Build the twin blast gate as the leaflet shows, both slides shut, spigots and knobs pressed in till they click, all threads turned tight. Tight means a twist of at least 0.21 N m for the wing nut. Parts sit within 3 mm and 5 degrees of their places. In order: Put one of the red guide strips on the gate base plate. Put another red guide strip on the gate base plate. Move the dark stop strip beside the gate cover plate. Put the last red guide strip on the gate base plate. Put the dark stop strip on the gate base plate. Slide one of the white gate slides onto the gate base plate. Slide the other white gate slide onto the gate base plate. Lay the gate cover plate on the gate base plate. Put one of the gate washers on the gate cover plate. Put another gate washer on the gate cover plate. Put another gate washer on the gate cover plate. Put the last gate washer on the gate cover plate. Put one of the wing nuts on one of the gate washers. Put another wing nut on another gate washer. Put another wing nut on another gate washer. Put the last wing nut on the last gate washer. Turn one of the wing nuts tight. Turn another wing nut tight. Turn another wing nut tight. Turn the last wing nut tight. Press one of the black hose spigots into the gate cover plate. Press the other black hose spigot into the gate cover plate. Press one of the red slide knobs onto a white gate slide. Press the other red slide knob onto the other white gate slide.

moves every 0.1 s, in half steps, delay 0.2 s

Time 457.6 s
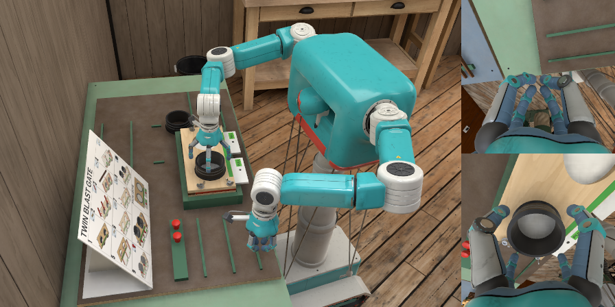C541 R487746528501600500600499495111t500438623i563500623m500562623r437500624e496699598 L525735427499600499428500569013t500513623i513500623m500487623r487500623e596671420

R461488595500524500500
R458490599500524500500
R459494597500524500500
R458496599500524500500
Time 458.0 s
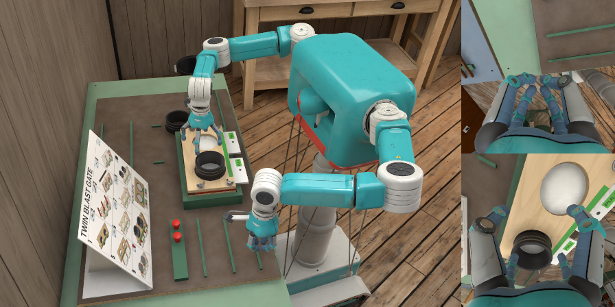C541 R479743546500600500598500480111t500438623i563500623m500562623r437500624e492698614 L525735427499600499428500569013t500513623i513500623m500487623r487500623e596671420

R458498599500524500500
R459502597500524500500
R459504597502524500500
R459508597502524500500
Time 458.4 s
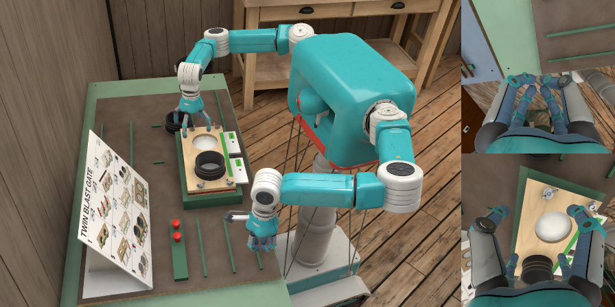C541 R469743567500600499593500462111t500438623i563500623m500562623r437500624e492698633 L525735427499600499428500569013t500513623i513500623m500487623r487500623e596671420

R461510595500524500500
R463516591500524500500
R465520585500522500500
R471526574500518500500
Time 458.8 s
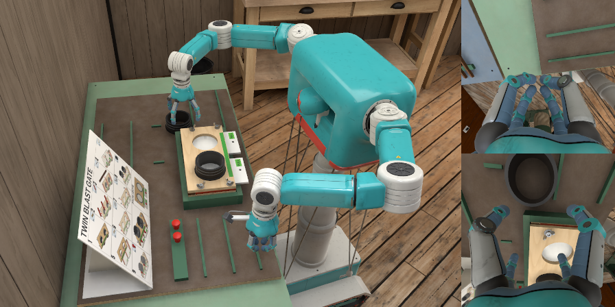C541 R460745588500600499584500446111t500438623i563500623m500562623r437500624e495697649 L525735427499600499428500569013t500513623i513500623m500487623r487500623e596671420

R477530558500514500500
R485534540500510500500
R492534524
R496528512500502502500
